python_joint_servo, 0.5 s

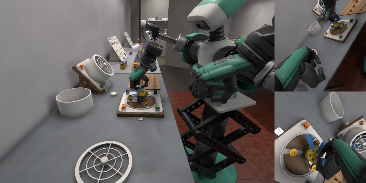R joints 124 15 -102 105 87 -95 89, 438 2 933, -27 -26 -93, 96 -15 -23, 0, tips 17 36 106, 19 54 107, 7 44 68, -10 41 60, -21 41 55. L joints 130 117 -79 133 116 -89 -13, 306 358 1048, 0 0 -100, -81 58 0, 4, tips 17 -33 106, 18 -60 108, 7 -43 74, -10 -40 66, -21 -39 60. Torso joints 181. Camera 523 656 1237, -9 -90 -43, -99 11 -1
right.servo_j([2.161, 0.259, -1.781, 1.836, 1.510, -1.666, 1.547])
right.gripper.move(0.000)
right.move_thumb(0.017, 0.036, 0.106)
right.move_index(0.019, 0.054, 0.107)
right.move_middle(0.007, 0.044, 0.068)
right.move_ring(-0.010, 0.041, 0.060)
right.move_little(-0.021, 0.041, 0.055)
left.servo_j([2.275, 2.035, -1.385, 2.314, 2.029, -1.557, -0.219])
left.gripper.move(0.004)
left.move_thumb(0.017, -0.033, 0.106)
left.move_index(0.018, -0.060, 0.108)
left.move_middle(0.007, -0.043, 0.074)
left.move_ring(-0.010, -0.040, 0.066)
left.move_little(-0.021, -0.039, 0.060)
torso.move(0.181)

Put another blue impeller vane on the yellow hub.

right.servo_j([2.153, 0.257, -1.788, 1.837, 1.502, -1.660, 1.552])
right.move_thumb(0.017, 0.034, 0.106)
right.move_index(0.019, 0.055, 0.107)
right.move_middle(0.007, 0.044, 0.067)
left.servo_j([2.275, 2.035, -1.386, 2.313, 2.029, -1.557, -0.220])
left.move_middle(0.007, -0.044, 0.074)
left.move_little(-0.022, -0.039, 0.059)
